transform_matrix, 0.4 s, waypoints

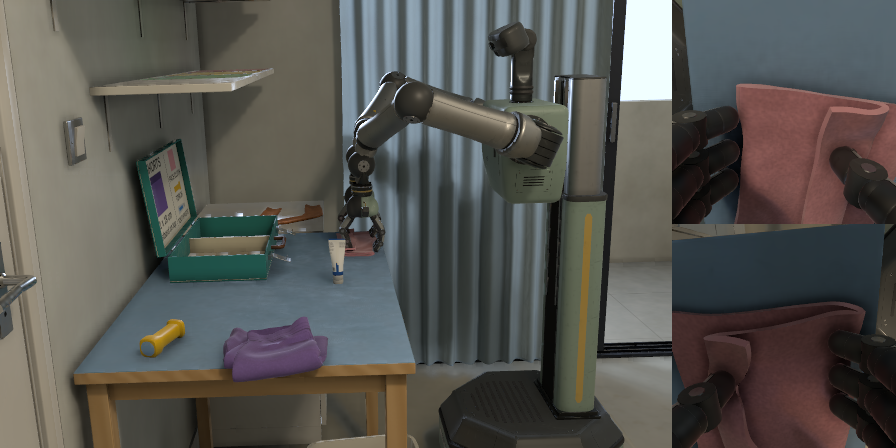R 518 -85 804, 0 0 -100, -100 0 0, 59, tips 0 -40 145, 23 36 146, 0 36 146, -23 37 146. L 516 76 804, 1 0 -100, 100 0 1, 57, tips 0 39 144, 23 -37 146, 0 -36 146, -23 -37 147. Base. Camera 581 2034 1352, 1 -97 -24, -100 0 -3
right matrix: 0.005 -1.000 0.000 0.518 -1.000 -0.005 0.005 -0.085 -0.005 0.000 -1.000 0.804; gripper: 0.059; thumb: 0.000 -0.040 0.145; index: 0.023 0.036 0.146; middle: 0.000 0.036 0.146; ring: -0.023 0.037 0.146
left matrix: 0.005 1.000 0.005 0.516 1.000 -0.005 0.004 0.076 0.004 0.005 -1.000 0.804; gripper: 0.057; thumb: 0.000 0.039 0.144; index: 0.023 -0.037 0.146; middle: 0.000 -0.036 0.146; ring: -0.023 -0.037 0.147
base: 0.000 0.000 0.000

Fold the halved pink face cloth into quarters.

right matrix: 0.006 -1.000 -0.004 0.523 -1.000 -0.006 0.003 -0.085 -0.003 0.004 -1.000 0.800; gripper: 0.068; thumb: 0.000 -0.043 0.144; index: 0.023 0.039 0.147; middle: 0.000 0.040 0.146; ring: -0.023 0.039 0.146
left matrix: 0.003 1.000 0.005 0.522 1.000 -0.003 0.004 0.076 0.004 0.005 -1.000 0.803; gripper: 0.072; thumb: 0.000 0.051 0.144; index: 0.023 -0.040 0.146; middle: 0.000 -0.040 0.146; ring: -0.023 -0.041 0.147
